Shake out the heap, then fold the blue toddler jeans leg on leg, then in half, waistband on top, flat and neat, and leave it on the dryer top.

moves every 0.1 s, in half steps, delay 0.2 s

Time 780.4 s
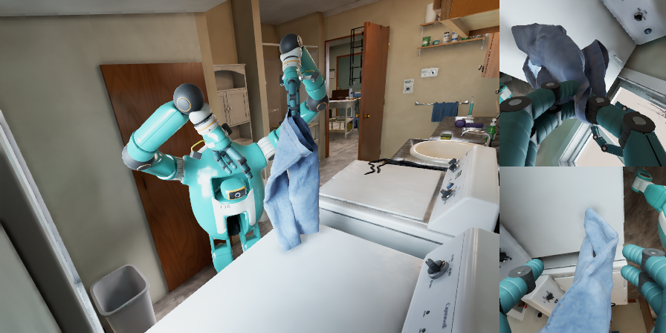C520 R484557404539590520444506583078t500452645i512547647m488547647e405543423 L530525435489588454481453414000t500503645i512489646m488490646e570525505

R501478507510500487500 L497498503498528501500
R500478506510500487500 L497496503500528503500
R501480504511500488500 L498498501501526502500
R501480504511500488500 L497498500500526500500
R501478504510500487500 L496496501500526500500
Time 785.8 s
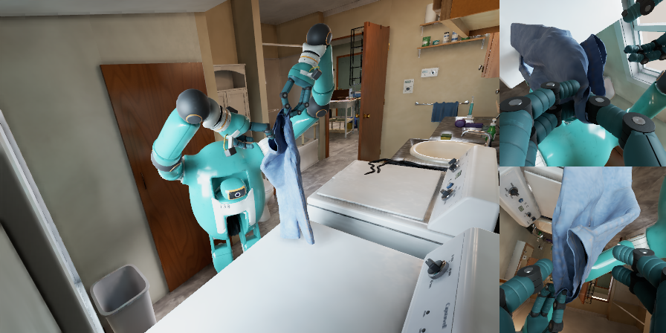C520 R502539413558552563419530550059t500461645i512537646m488537646e427547425 L526523437452587486417450475000t500503645i512489646m488490646e567529493

R523522525496492498500
R522524526496494498500
R519520526497496500500
R516518523500496500500
R513514518499496498500
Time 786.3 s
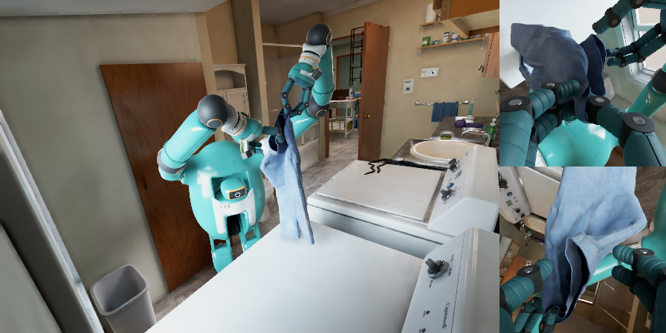C520 R509545419554554565416534541059t500461645i512537646m488537646e430551425 L526523437452587486417450475000t500503645i512489646m488490646e567529493

R509512514
hold
hold
hold
hold
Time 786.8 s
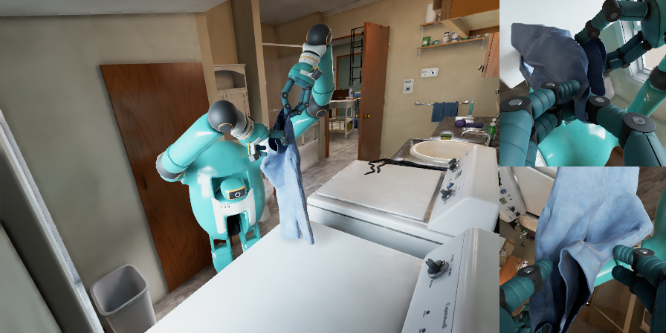C520 R512548423552555565415535539059t500461645i512537646m488537646e429554424 L526523437452587486417450475000t500503645i512489646m488490646e567529493

R503500500t500504500i500496500m500496500
R504500502t500505500i500495500m500495500
R504500502
R503500500t500504500i500495500m500495500
R503500500t500504500i500495500m500495500
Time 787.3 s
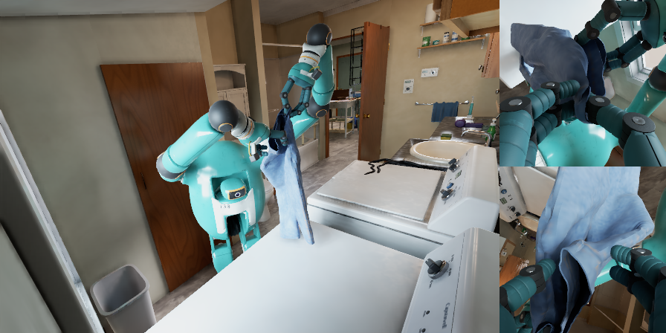C520 R512548423552555565415535539053t500464645i512534646m488534646e429554424 L526523437452587486417450475000t500503645i512489646m488490646e567529493

Rt500504500i500495500m500495500
Rt500504500i500495500m500495500
Rt500504500i500495500m500495500
Rt500504500i500495500m500495500
Rt500504500i500495500m500495500
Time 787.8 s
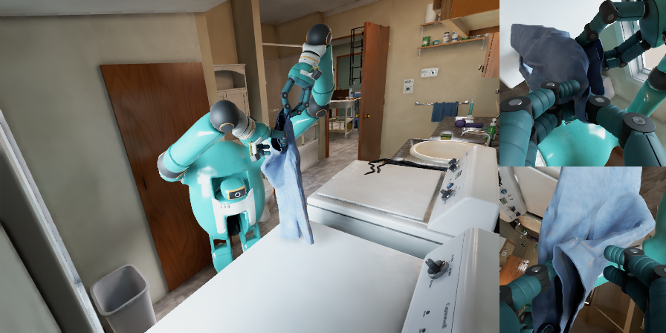C520 R513548423552555565415535539041t500470645i512528646m488528646e430553424 L526523437452587486417450475000t500503645i512489646m488490646e567529493

Rt500504500i500495500m500495500
Rt500504500i500495500m500495500
Rt500504500i500495500m500495500
Rt500504500i500495500m500495500
Rt500504500i500495500m500495500
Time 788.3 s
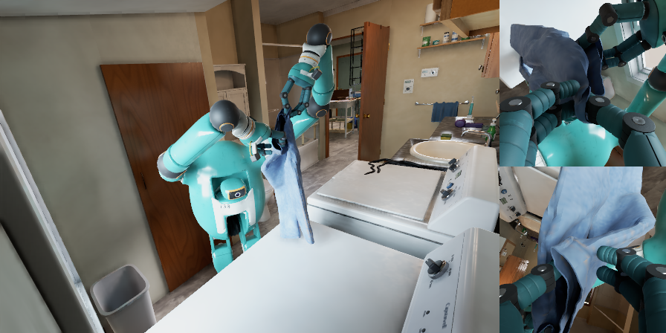C520 R513548423552555565415535539028t500476645i512521646m488521646e430553424 L526523437452587486417450475000t500503645i512489646m488490646e567529493

Rt500504500i500495500m500495500
Rt500504500i500495500m500495500
Rt500504500i500495500m500495500
Rt500504500i500495500m500495500
Rt500504500i500495500m500495500
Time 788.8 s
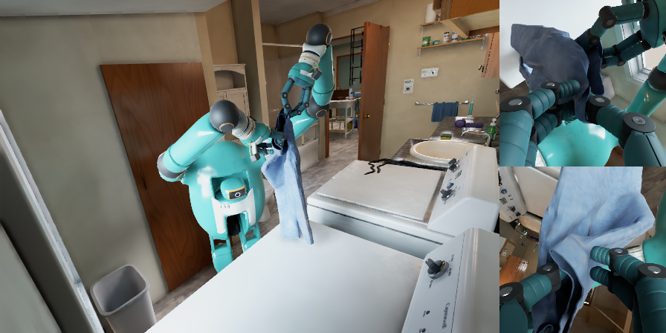C520 R513548423552555565415535539015t500481645i512514647m488514646e430553424 L526523437452587486417450475000t500503645i512489646m488490646e567529493

Rt500504500i500495500m500495500
Rt500504500i500495500m500495500
Rt500504500i500495500m500495500
Rt500504500i500494500m500495500
Rt500504500i500494500m500495500
